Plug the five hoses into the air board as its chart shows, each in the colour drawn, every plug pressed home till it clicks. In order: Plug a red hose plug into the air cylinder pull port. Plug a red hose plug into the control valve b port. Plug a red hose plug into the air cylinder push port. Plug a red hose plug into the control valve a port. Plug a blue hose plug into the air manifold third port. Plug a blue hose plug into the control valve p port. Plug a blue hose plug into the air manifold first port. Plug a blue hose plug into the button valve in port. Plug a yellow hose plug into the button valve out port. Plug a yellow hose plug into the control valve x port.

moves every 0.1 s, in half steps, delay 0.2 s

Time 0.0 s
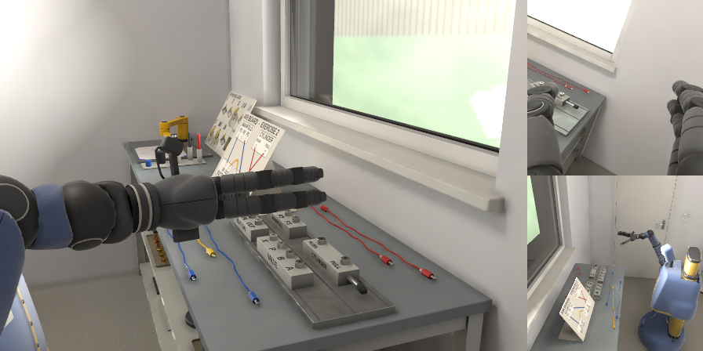C516 R504556420583507555554470422152t500408677i515590678m485590678e422616288

R497496503
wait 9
B499503500
B496511501
B492523503
B488534504
B485543505
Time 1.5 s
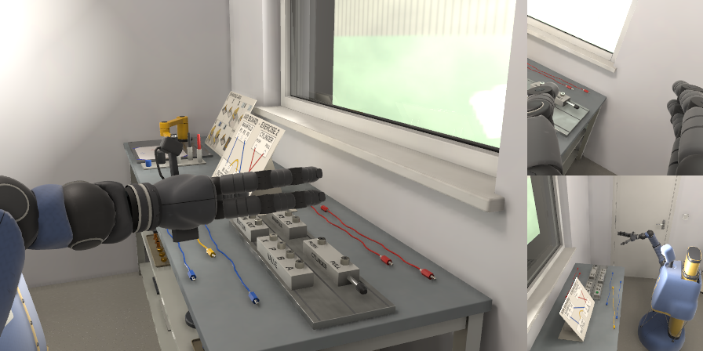C516 R503556421583507555555470422152t500408677i515590678m485590678e421616291

B483549506
B480556507
B479560507
B479562507
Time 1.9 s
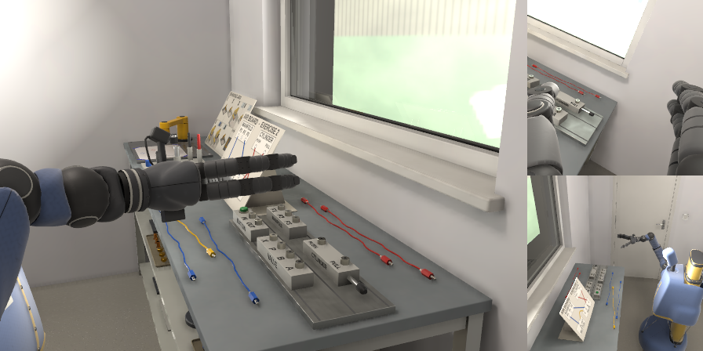C516 R495556441582507557556470423152t500408677i515590678m485590678e416616309

B479560507
B480556507
B482551506
B485544505
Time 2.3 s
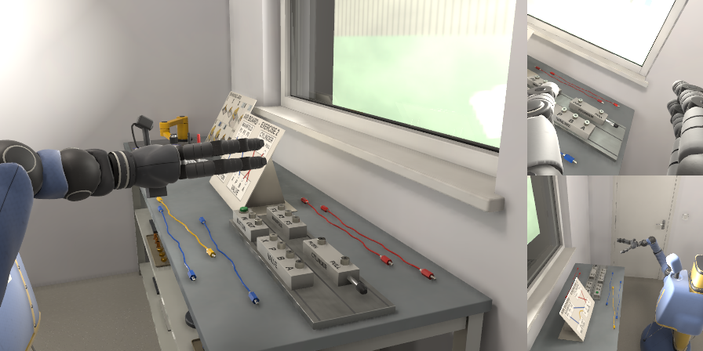C516 R483556469581507558557470424152t500408677i515590678m485590678e406616335

B488535504
B492524503
B496513502
hold
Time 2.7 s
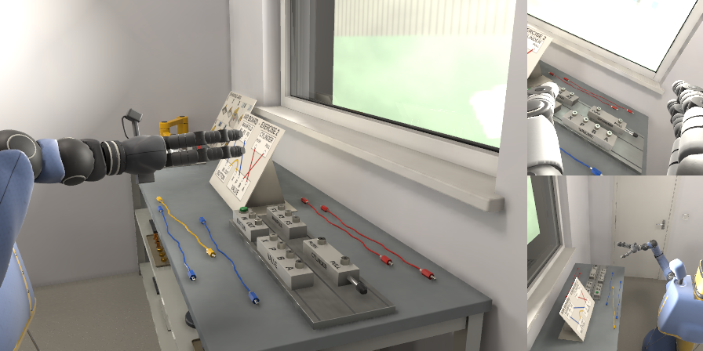C516 R474556490580507559558470425152t500408677i515590678m485590678e398616354

hold
hold
hold
hold
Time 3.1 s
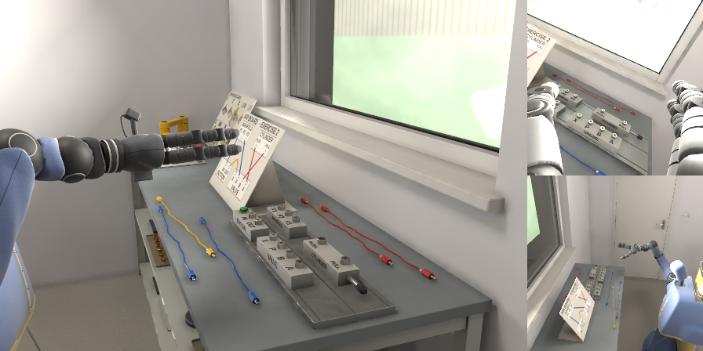C516 R472556493580507560559470425152t500408677i515590678m485590678e397616357

R498488501e484492494
R498474501e482480490
R496458502e486466493
R497450503e495462498
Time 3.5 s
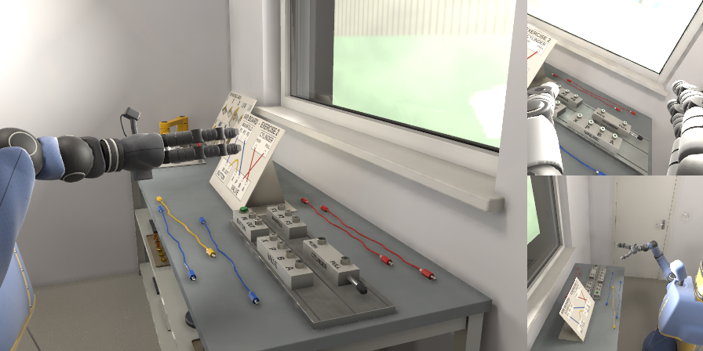C516 R472556493580507560559470425152t500408677i515590678m485590678e398615357

R497450503e496460500
R497452503e491462495
R497456503e485462491
R497456503e485464491
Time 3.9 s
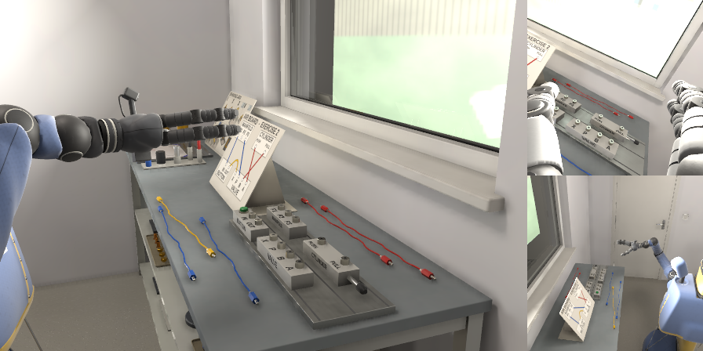C516 R472546493580507560559470425152t500408677i515590678m485590678e399607358

R496456502e486464493
R496458502e483464492
R497454503e485460491
R499458503e482464490
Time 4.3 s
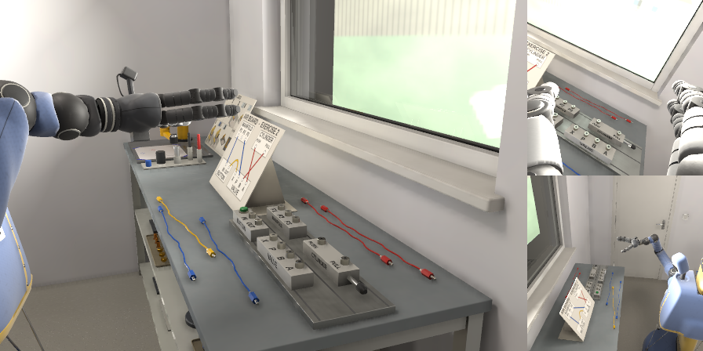C516 R472537493580507560559470425152t500408677i515590678m485590678e399598358

R497464503e482470490
R497470503e474470486
R497480503e473480484
Re479496488
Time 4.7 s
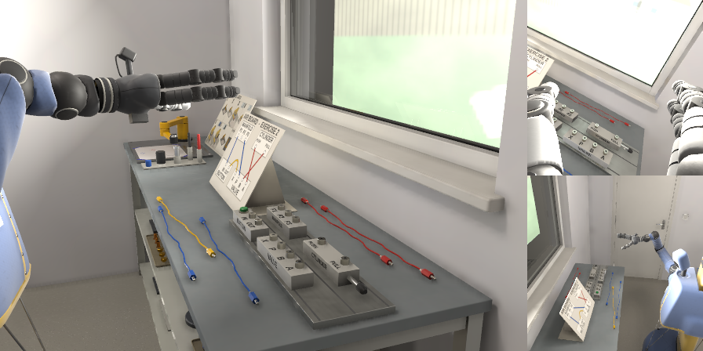C516 R472529493580507560559470425152t500408677i515590678m485590678e399589358

R498498501
hold
hold
R509512511501502506500t500501500i500499500m500499500
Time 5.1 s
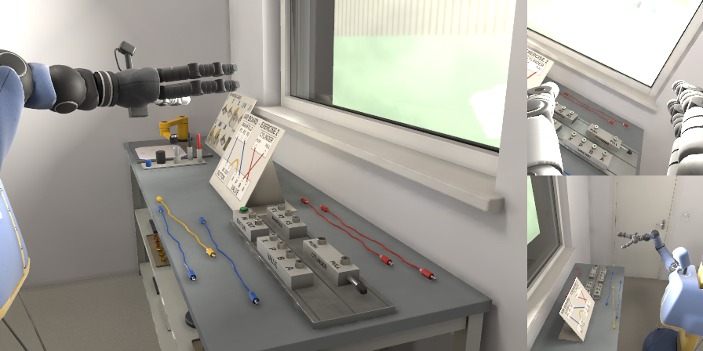C516 R472527493580507560559470425152t500408677i515590678m485590678e398586357

R525528515503506516500t500510500i500490500m500490500
R532534516508510527500t500512500i500488500m500488500e559500539
R526528514509514535500t500511500i500489500m500489500e575484549
R524526513509516540500t500508499i500490499m500490499
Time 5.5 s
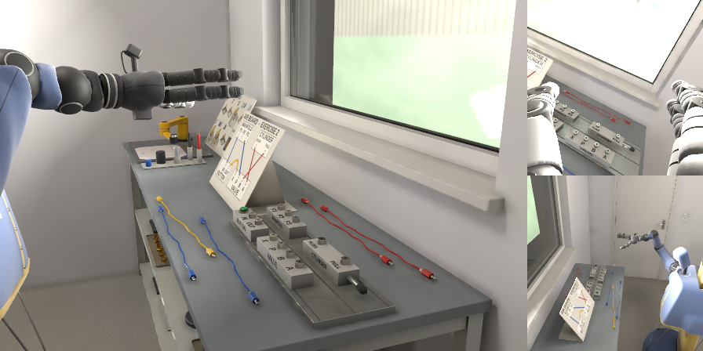C516 R475530494580511559559474424152t500411677i515587679m485587679e402587360

R517518512509516535500t500507500i500489500m500489500
R510510508506516528500t500506500i500489500m500489500e520446515
R508506507504514523500t500506500i500489500m500489500e492430497
R507504506505514522500t500507500i500489500m500489500e480428489
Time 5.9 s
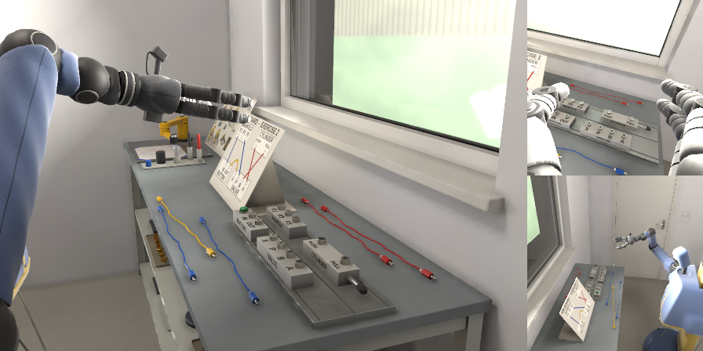C516 R481537496581527552555496417125t500424677i515572678m485572678e417581371

R507506506505514522500t500507500i500489500m500489500e481434493
R508510507505512522500t500508500i500489500m500489500e482442495
R508508507507512521500t500509500i500488500m500488500e483448497
R510508507507514521500t500509499i500488496m500488496e485444500
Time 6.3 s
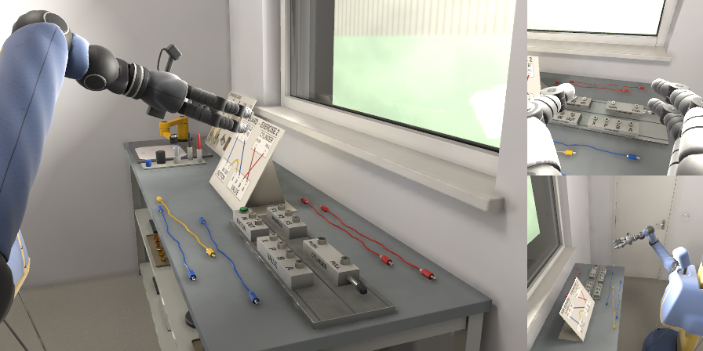C516 R483539497581538546546508412104t500432677i515559678m485559678e416566371

R508508507507516521500t500509500i500488491m500488491e486442502
R509508509507516521500t500509500i500488485m500488485e487442506
R510510508507516521500t500509500i500488485m500488485e488446508
R510510508507518521500t500511493i500489490m500489490e492448510
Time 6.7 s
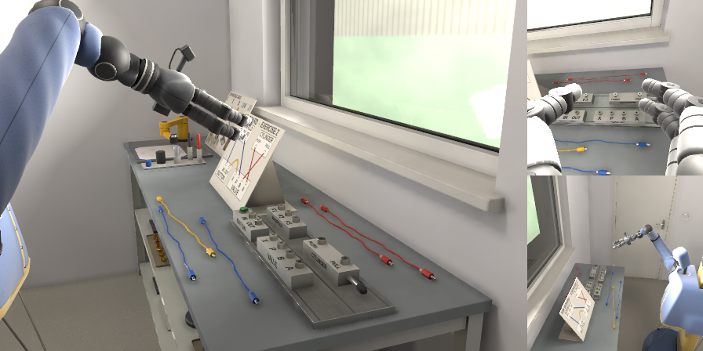C516 R486542499578548540535520408079t500442677i515544675m485544675e414552372

R513514509511524524500t500512489i500490496m500490496e492440517
R516516510512528525500t500512485i500494499m500494499e491430524
R516516510512528527500t500512487i500495500m500495500e494430529
R519520513514536531500t500510492i500496500m500496500e498422538
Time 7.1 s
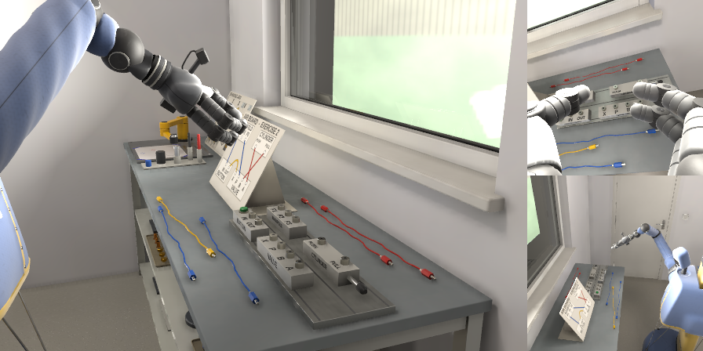C516 R489546500575558533517531407051t500456671i515530660m485530660e413538376

R529530515518548536500t500507497e504410557
R534536522522558538500t500505500e504400573
R536538521521564537500t500505500e498392582
R535538519521566532500e492390589
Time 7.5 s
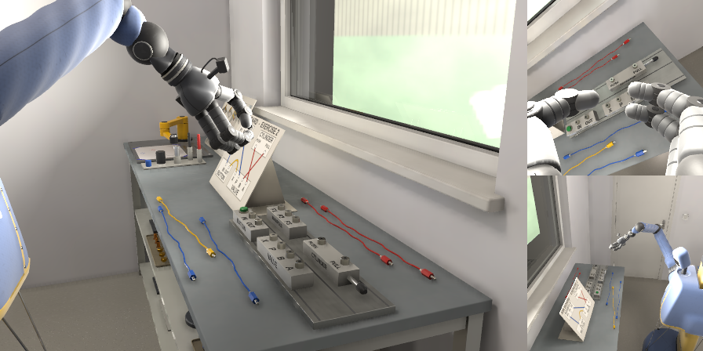C516 R494552502567571521482543411033t500469658i515524660m485524660e412520385

R535538519520568528500t500506498i500497499m500497499e488394595
R537538518519570522500t500501499i500499499m500499499e496408603
R537540518517570519500t500504498i500496498m500496498e506428605
R537540518518570516500t500499501i500501500m500501500e527460593
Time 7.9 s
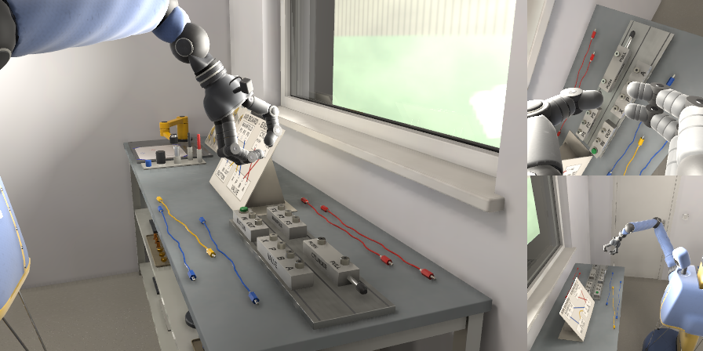C516 R503562505553585504433545441027t500474658i515523660m485523660e411496406

R538542520518572511500i500502501m500502501e538480588
R540546519517574508500e541488589
R538542520515574504500e548506581
R538542520514574502500e551516573
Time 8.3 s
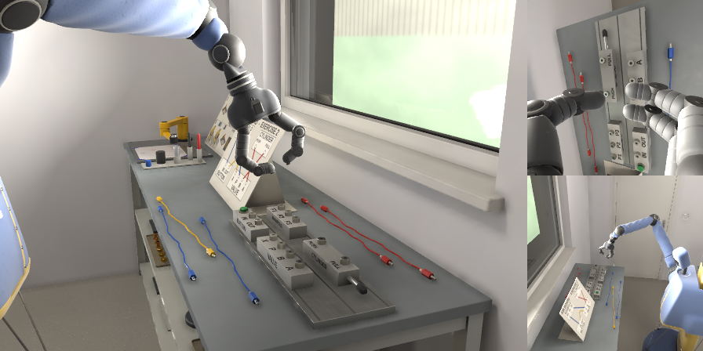C516 R511572509540591491409540492024t500476658i515522659m485522659e415484427

R539546518515574500500e542510578
R539544518514574496500e543518571
R537542518513574494500e552536557
R539546518512574492500e552538556
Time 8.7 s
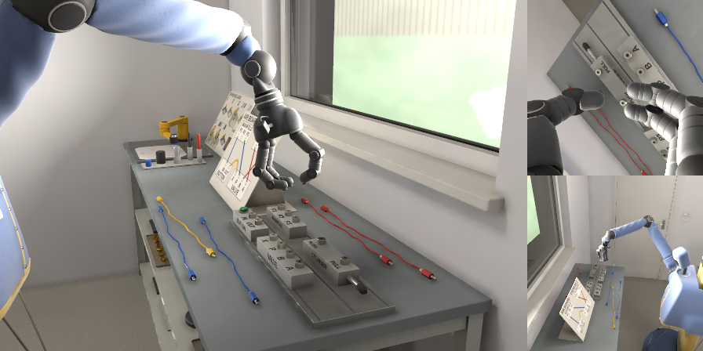C516 R520582512530594483419535547026t500475658i515524660m485524660e424485445

R539548518513574490500e540526563
R540546519512574488500e540532559
R540542519511574486500e545546546
R541544517512572483500e549556535
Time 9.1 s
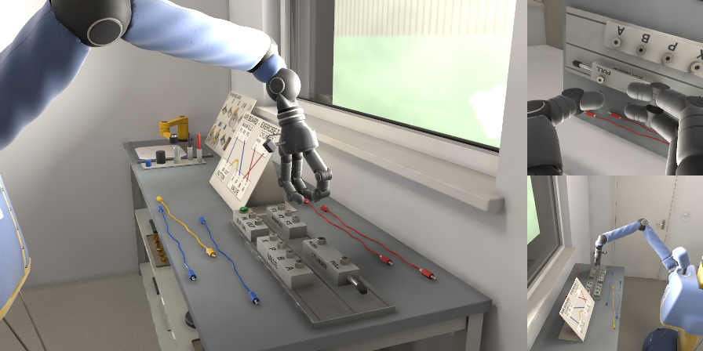C516 R529593516523595477459531586026t500475658i515524660m485524660e433491459

R541542519512572483500e540546544
R544538520512572483500e531536554
R545534521511572482500e534544550
R547534521512570479500e540558539
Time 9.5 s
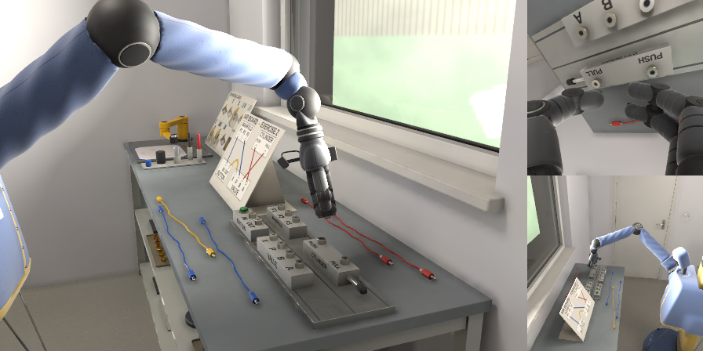C516 R540604520520595474522521595026t500475658i515524660m485524660e444502472

R549534522512572479500e540564539
R551530521512572479500e538564544
R553526524514572478500e534562550
R557526524513566481500e524554568
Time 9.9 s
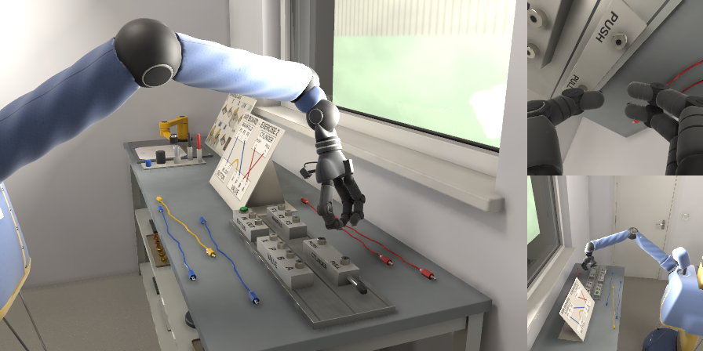C516 R549611524519594473566508575026t500475658i515524660m485524660e450510479

R563526526510556482500e522560582
R563522528507538486500e526570585
R555522523503518492500e521572576
R537512514e513554558
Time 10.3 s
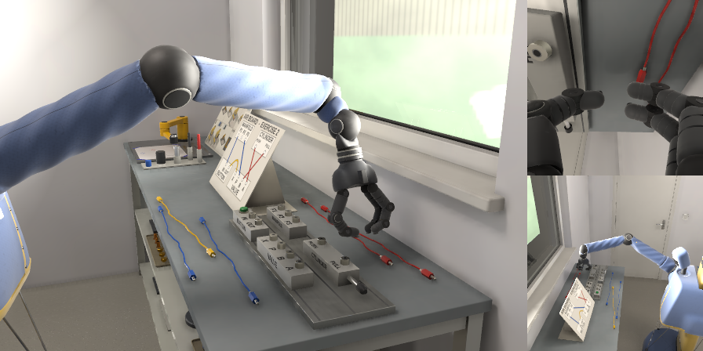C516 R563617529518595473594491534026t500475658i515524660m485524660e455522494

R514502507
hold
hold
R498498501
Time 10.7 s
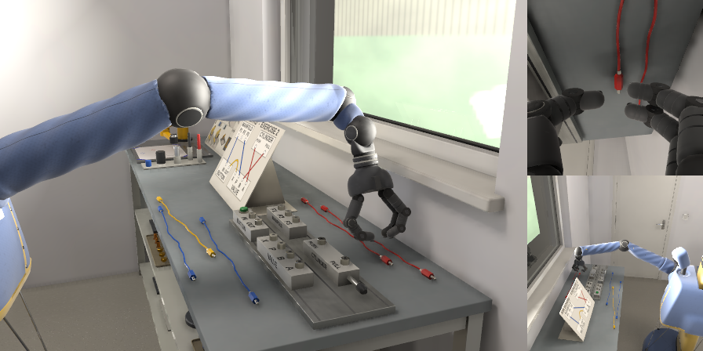C516 R571621532518595473596488525026t500475658i515524660m485524660e457532505

R503510501t500502500i500499500m500499500
R506526499t500504499i500497499m500497499
R509538500t500502500i500499500m500499500
R510542502t500499500
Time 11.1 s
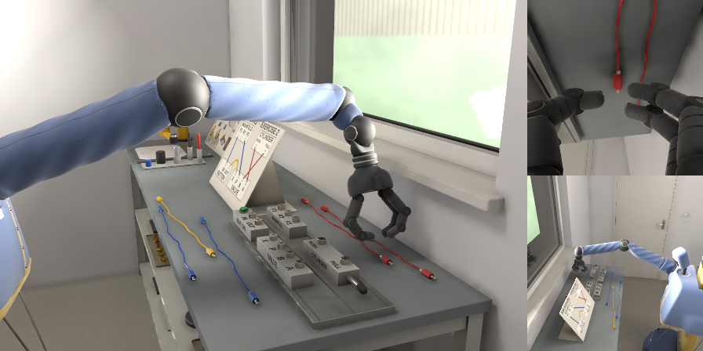C516 R572622532519594473596488526025t500476658i515523660m485523660e458534505

R506538504t500499501
R499530503
R496516500
R496506500
